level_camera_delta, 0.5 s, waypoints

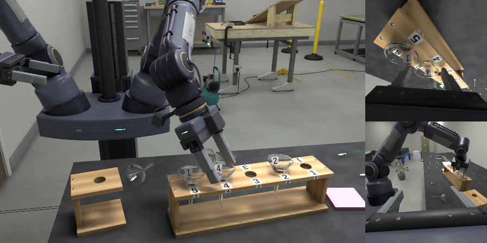R -343 219 822, 97 23 9, 10 -2 -99, 110. L 78 359 591, 45 86 -25, 49 0 87, 70. Camera 485, 0 40 92, 100 1 0

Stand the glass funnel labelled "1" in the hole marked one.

R500500500500500500500 L492466498500500501500
